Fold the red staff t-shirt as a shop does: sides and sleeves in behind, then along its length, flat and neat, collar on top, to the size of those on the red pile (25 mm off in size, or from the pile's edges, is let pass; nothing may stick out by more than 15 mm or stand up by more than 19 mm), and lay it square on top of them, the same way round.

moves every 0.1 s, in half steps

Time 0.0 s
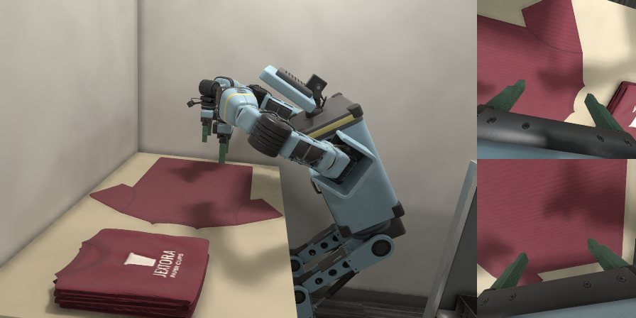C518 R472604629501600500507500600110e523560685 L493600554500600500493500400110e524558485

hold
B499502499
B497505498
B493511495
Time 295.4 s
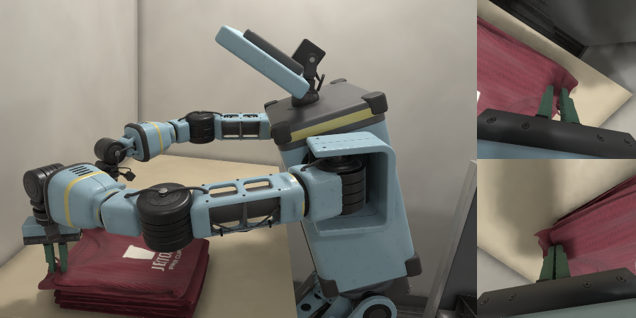C518 R408635481492597478593500462002e472569541 L405634425504600500403504476014e473575392

hold
L500500500
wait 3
L500500500500500500493
L500500500500500500493
L500500500500500500493
hold
hold
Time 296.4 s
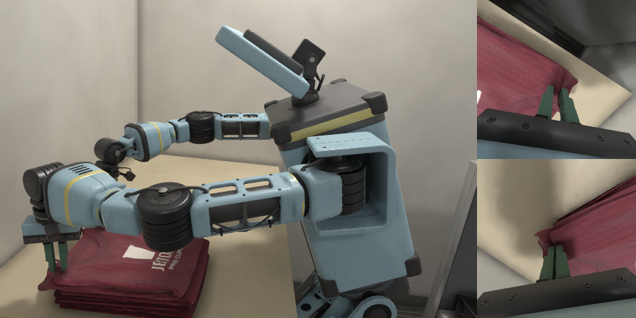C518 R408635481492597478593500462002e472569541 L405633425504600500403504476012e473575392

hold
hold
L500500500500500500495
hold
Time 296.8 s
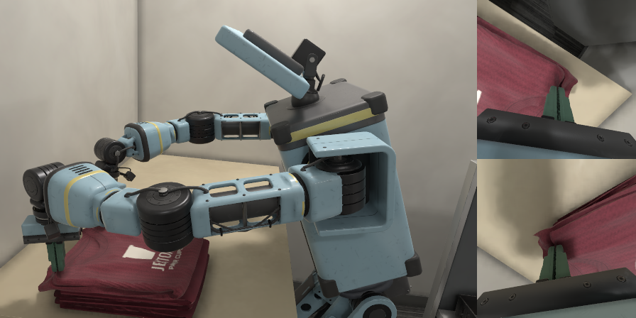C518 R408635481492597478593500462002e472569541 L405633425504600500403504476002e473575392

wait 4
R497500501 L497500501499500502500
R497498501501500503500
R494498501501500506500 L494500501501502503500
R492498502501498506500 L492500502
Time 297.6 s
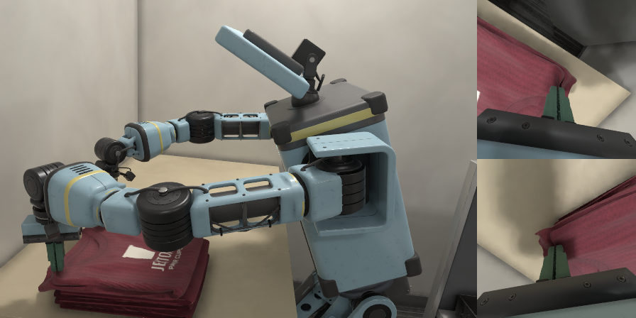C518 R408635481490597479593502462002e472569542 L405633425503600500403503477002e473575392

R490498500501498506500 L490500500501502503500
R490496500503498507500 L490500500501502506500
R490496500503498507500 L490500500501502506500
R493496500503498507500 L493500500501502503500
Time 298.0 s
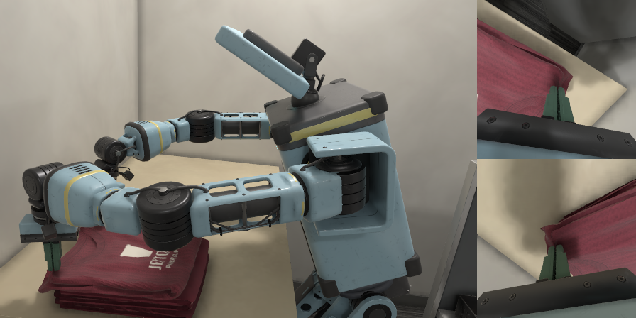C518 R406634481486597480593506464002e472569541 L403633425500600500402500478002e473575393

R494498501 L494500501501502503500
R494500501501500503500 L494500501
R497500501501500503500
hold
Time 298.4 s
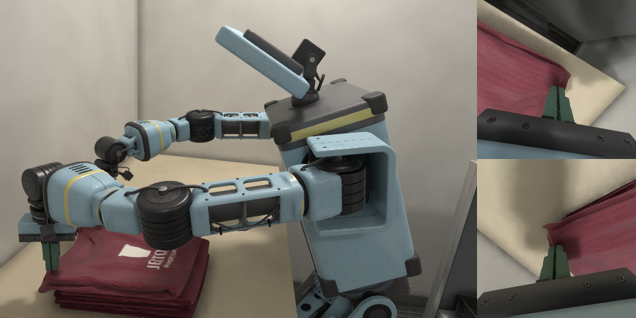C518 R405634481483597480593509464002e472568541 L402633426499600501402499479002e472575393

R499500502
hold
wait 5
R497500501 L497500501499502502500
R494500501501500503500 L496500499499502504500
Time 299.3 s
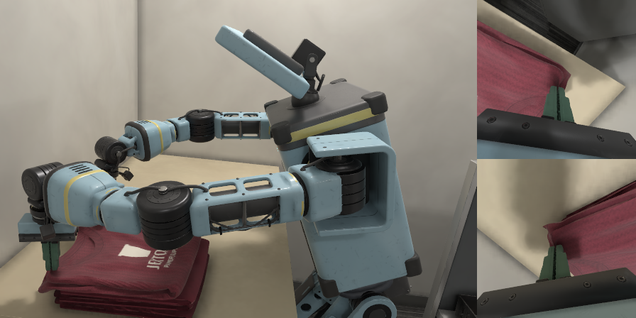C518 R405634481483597480593509464002e472568541 L401633426498600500402498479002e472575393

R493500500503498507500 L493502500500502507500
R490500500503498509500 L489502498500502507500
R487502501503500509500 L487502501502502508500
R486502503502500508500 L486502503500502510500
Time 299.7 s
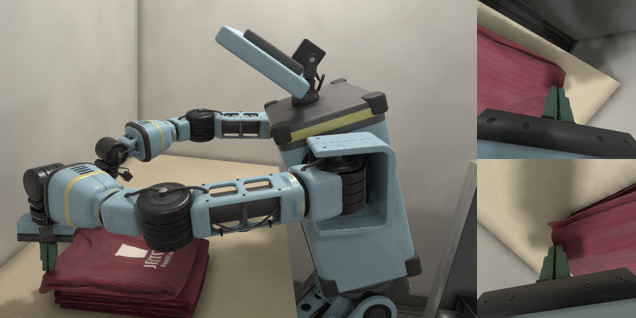C518 R403634481478596482593515465002e472568541 L400633425493600501402493481002e473575392

R487502501502498508500 L487502501500502510500
R490502500503498509500 L488502499500502507500
R493500500502498508500 L491502499501502506500
R493500500501500506500 L494500501499502504500
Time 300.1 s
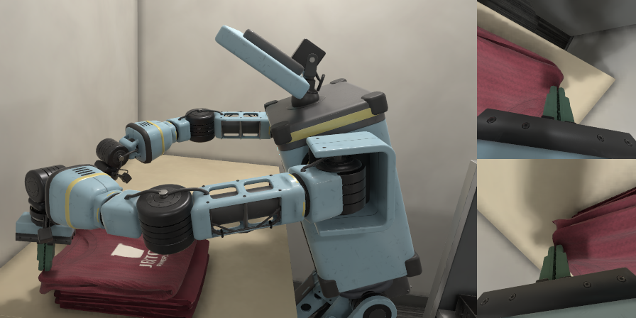C518 R400634481472595483592521467002e472568542 L397634426487599501402488482002e473576391

hold
hold
hold
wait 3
R496500502500500500520 L496500499502500501520
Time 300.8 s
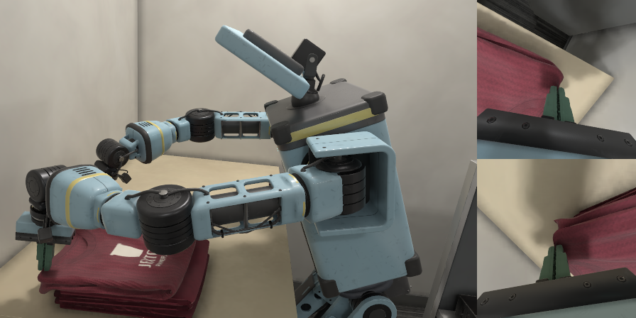C518 R400634481471594483592522466002e472568542 L397634426487599501402487483002e473576391

R494500501 L493500500
R493498500 L493500500
R494496498 L494498501
L497496501
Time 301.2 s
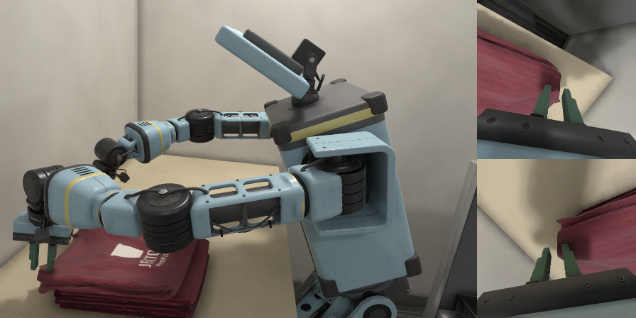C518 R398634481472594483592522466022e472568540 L395634426486599501402487483022e473576392

L499498502
R500500500
hold
hold
R500488500 L500488500
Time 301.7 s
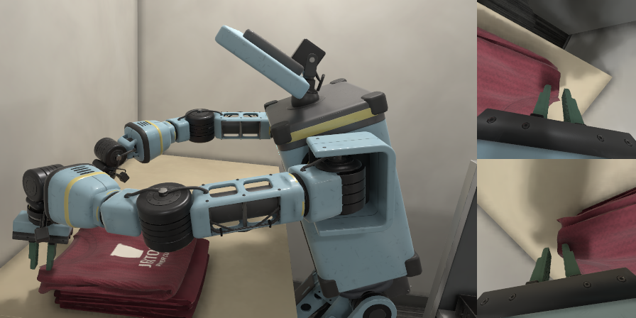C518 R398634481471594483592522466022e472568540 L395633426486599501402486483022e473575392

R502476501 L500476500
R502464501 L503464499
R504458501502498501500 L506458499498502499500
R516452499504496501500 L514452500499504502500
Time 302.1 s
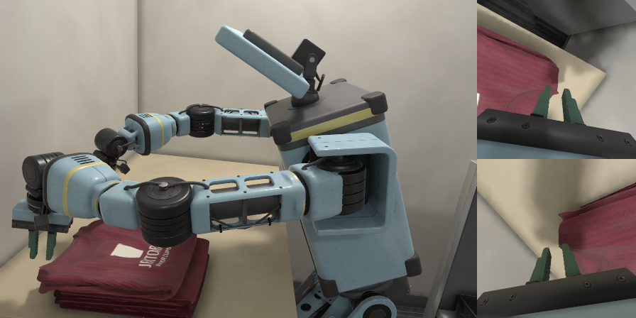C518 R399626481471594484592523468022e471564542 L396625426486599501402486484022e473572391

R528452498506494499500 L528450502499506502500
R542452495507494497500 L543452501499508502500
R552456495508494498500 L555456501499508502500
R562464494507492500500 L562466501499508502500
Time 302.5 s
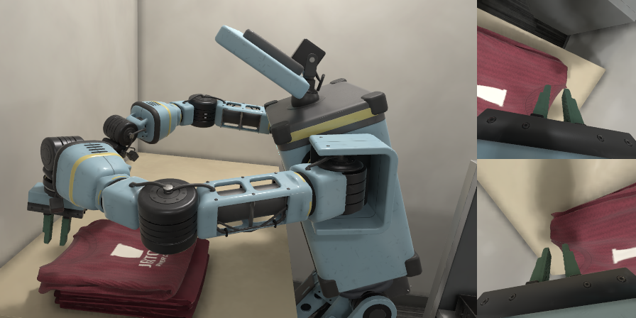C518 R409616480472595488593524473022e472556546 L406615426484599501402484489022e475569381

R565472494507492500500 L564472503501508503500
R562484494507494497500 L562484501501508503500
R558494494507496497500 L558496501499506502500
R556500492506496499500e505480513 L558502501499506502500
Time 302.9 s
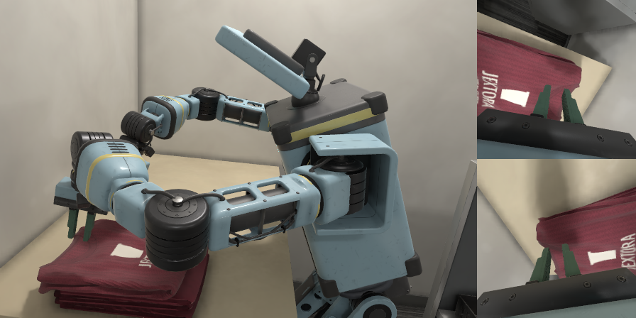C518 R421613479473596491595524478022e473551552 L418612426482598501402482494022e480569371

R556500492506496499500 L557500502499504502500
R557498491506496499500 L558498501499504502500
R559500492506496499500 L558500501499504502500
R559500492506496499500 L558502501499506502500
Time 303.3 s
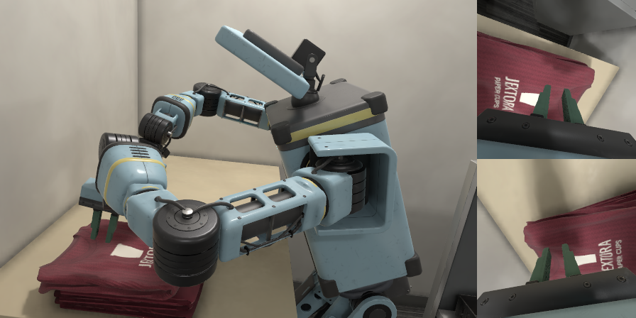C518 R435613478474596494595525482022e474548553 L432612427479598501402479498022e485570364

R559502492506496499500 L559502502499506502500e520496470
R560502490506496499500 L560500500501504503500
R562500491506496499500 L563500500501504503500
R563498490504496501500 L563498500499504502500
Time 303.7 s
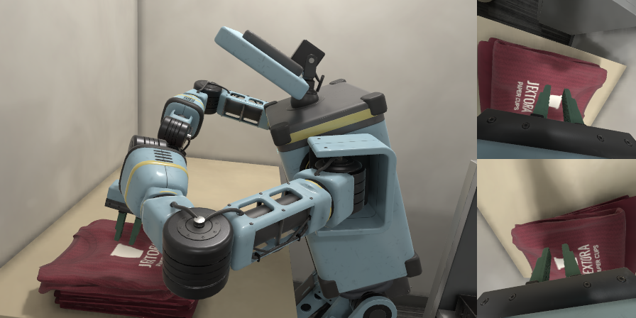C518 R446613476474596497596525486022e474546553 L443612427477597502403477501022e490570358

R564500491506496499500e502482487 L563500500499504502500
R566502489506496499500 L565502501499506502500
R564500491506496499500 L565502501499506502500
R563502490506496499500 L563502500499504502500
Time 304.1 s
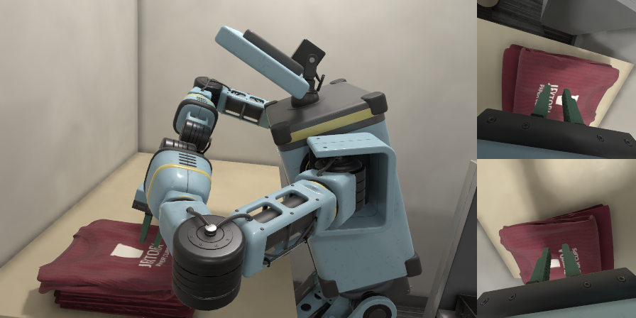C518 R462613474474597500596526490022e474543550 L459612427475597502403475505022e494570353

R554500491504496501500 L556500500499504502500
R543500493503496499500 L544500499
R531500494 L532500500500502500500
R517500497
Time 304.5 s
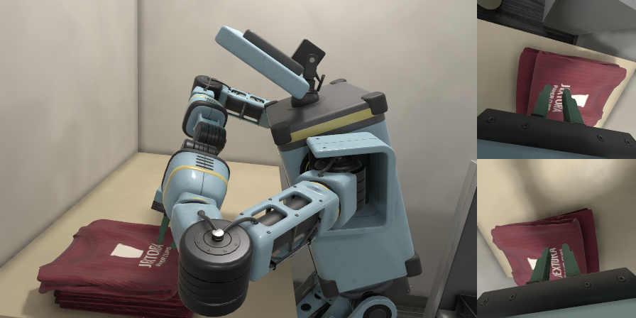C518 R470613472474597501596526493022e474542546 L467612427474597502404474507022e496570351

R504500501501500498500
L500500500
hold
R500502500500500500512 L500502500500500500512
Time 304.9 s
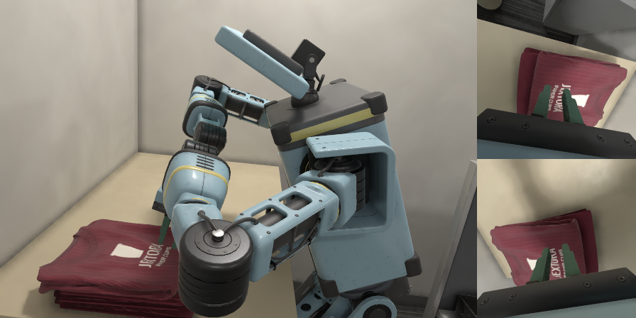C518 R470613473475597502596526493022e474542546 L468612427474597502404474507022e496570351

R506506499 L504506501
R512512496 L510512500500502500500
R518520495501500498500 L514520497498502499500
R521526495499500497500 L518526495499502497500e509504494
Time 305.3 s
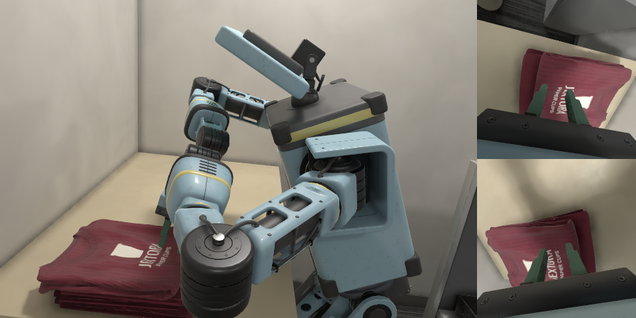C518 R473616472475597502597525493034e474543545 L470615427475597502404475508034e497572351

R521532495499500497500 L519532496499504497500
R521534495499500497500 L519534496499504497500
R521536495499500497500 L519536496498504496500
R518536495499500497500e496516488 L517536497498504496500
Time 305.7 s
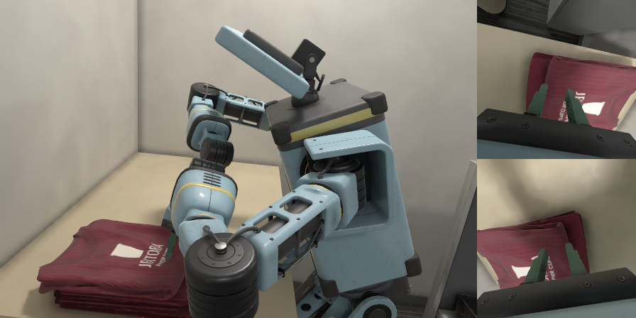C518 R478623471477597502597523493034e473547542 L474623426477597502403477511034e499574349

R514538497499500497500e497516486 L513536499499504497500
R510538500499500497500 L508536498499504497500
R506538499499500497500 L504538498
R501538498 L500538500498502499500
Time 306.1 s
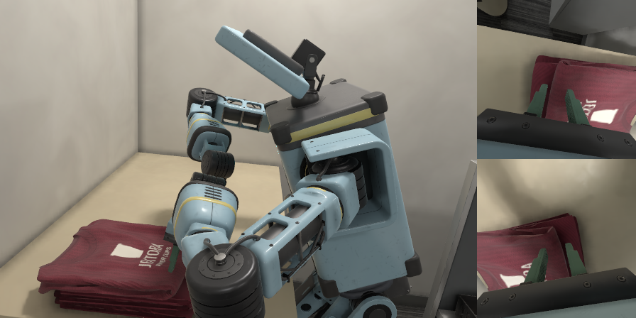C518 R480630471479598502597521492034e472551540 L476630425479598502403479514034e501578349

R500536500 L500536500
R500532500 L500532500
R500526500 L500524500
R500518500 L500518500
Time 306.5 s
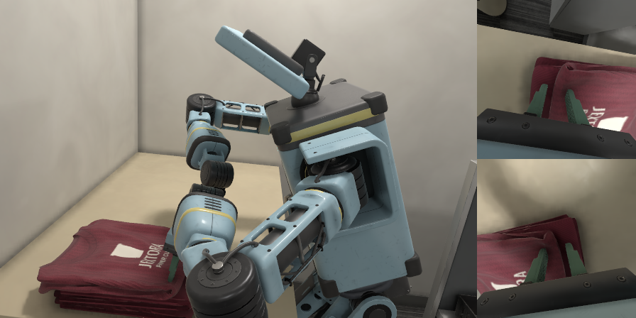C518 R480637470479598502597521492034e471556539 L475637425479598501403479514034e501582349

R499510502 L500510500
hold
hold
R496502502501500498492 L497502501500500500492
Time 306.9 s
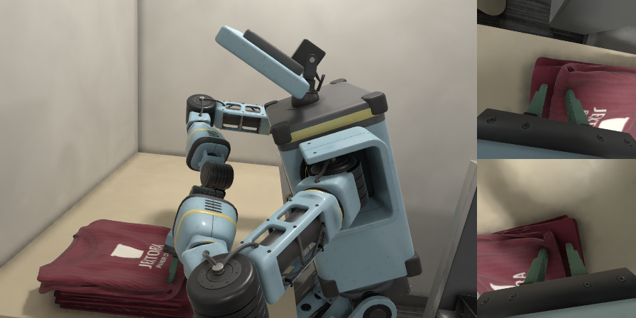C518 R480638471479598501597521492034e471557539 L475638426479598501403479514034e502582349

R492504502 L493502500
L494502501
hold
hold
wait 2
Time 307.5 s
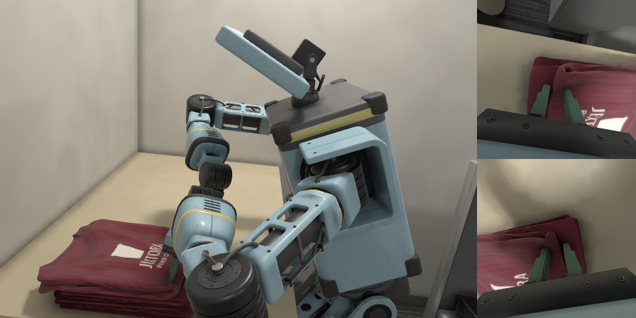C518 R479638471479598502598521493026e471557539 L475638426479598501403479514027e501582349

R494504501500500500491 L494502501501500498491
R490502500 L490502500
R493504503 Le496494502
L498502499498500499497
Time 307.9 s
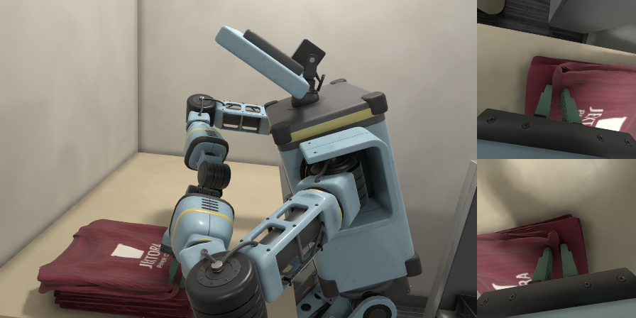C518 R478638471479598502597521493017e471557540 L473637426479598502403479514016e501582349

hold
R497504501
hold
hold
R494504501500500500491 L497500501500500500492
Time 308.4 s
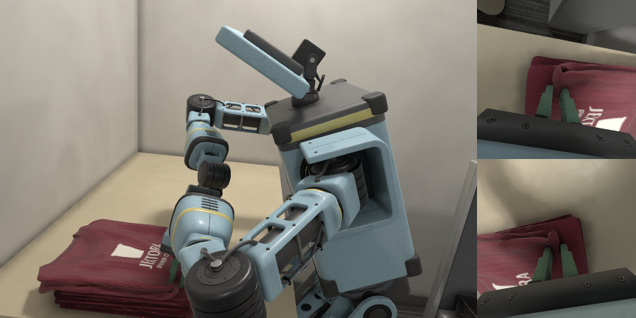C518 R478638471479598502597521493017e471557540 L473637426479598502403479514010e501581350

R492502502500500500491 L494500501500500500492
R493502503501500498494 L494500501
hold
hold
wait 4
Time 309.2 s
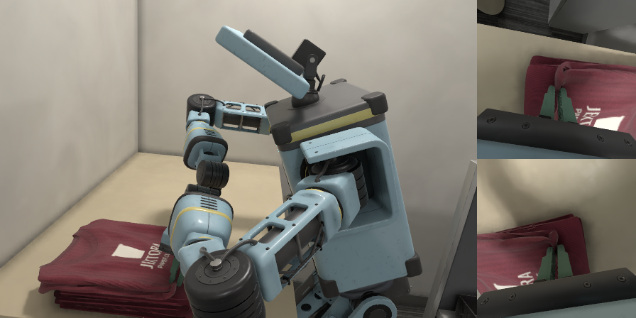C518 R477638471480598502598521493006e471556540 L473637426479598502403479514008e501581350

hold
hold
hold
hold
hold
R497504501
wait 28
R499502502 L498500499
R500498500 L501498498
R503498499 L506496499
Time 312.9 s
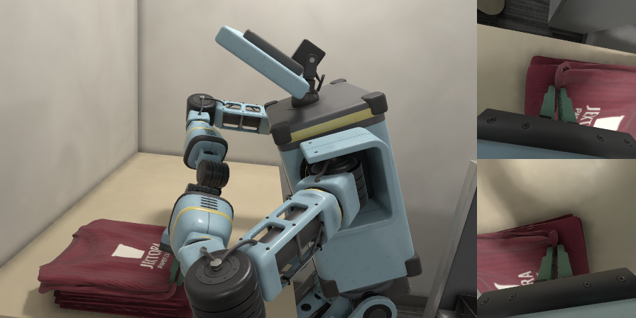C518 R477637471479598502598521493006e471556540 L473637426479598502403479514008e501581350

R507498500 L508496498499500497500
R512498501 L511498498
R514500500 L514500500499500497500
R516500499 L517500500499500497500
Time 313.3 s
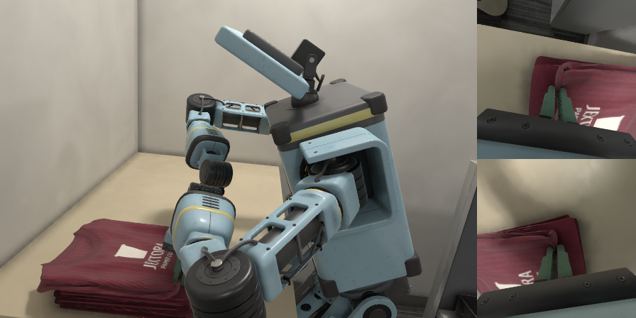C518 R479637471479598502598521493006e471556540 L476636426481598502403481514008e501581349

R516500499 L518500498499500497500
R518500498 L518500498501500496500
R518500498 L520500499
R518500498 L518500498499500497500
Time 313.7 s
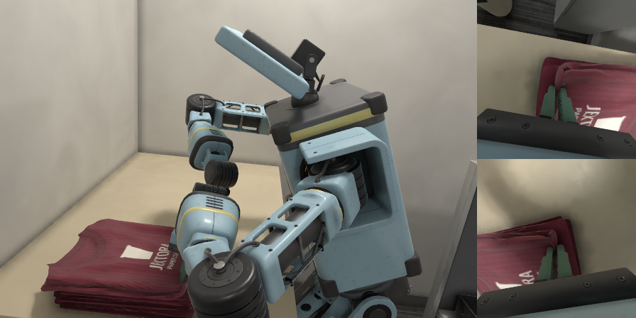C518 R483637470479598502598521493006e471556538 L480636426483598502403483514008e502581349

R518500498 L518500498499500497500
R516500499 L516502499499500497500
R510502500 L510502500
R504502501498500499490
